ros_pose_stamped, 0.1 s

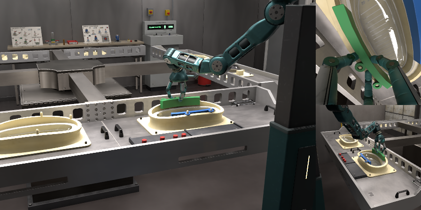R 503 254 1017, -5 0 -100, -52 85 2, 38, tips 0 -33 153, 12 7 154, -29 17 152. Base. Camera -1135 1013 1523, 89 -35 -29, -36 -93 0
pose: {position: {x: 0.5029, y: 0.2536, z: 1.0169}, orientation: {x: 0.271, y: -0.962, z: -0.004, w: 0.023}}
gripper: {position: 0.0375}
thumb: {thumb_x: 0.0000, thumb_y: -0.0332, thumb_z: 0.1527}
index: {index_x: 0.0125, index_y: 0.0072, index_z: 0.1544}
middle: {middle_x: -0.0291, middle_y: 0.0168, middle_z: 0.1521}
base: {forward: 0.0000, left: 0.0000, turn_left: 0.000}

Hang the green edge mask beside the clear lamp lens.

pose: {position: {x: 0.5022, y: 0.2532, z: 1.0149}, orientation: {x: 0.272, y: -0.962, z: -0.002, w: 0.023}}
gripper: {position: 0.0230}
thumb: {thumb_x: 0.0000, thumb_y: -0.0298, thumb_z: 0.1518}
index: {index_x: -0.0002, index_y: 0.0000, index_z: 0.1476}
middle: {middle_x: -0.0264, middle_y: 0.0150, middle_z: 0.1513}
base: {forward: 0.0001, left: 0.0000, turn_left: 0.000}
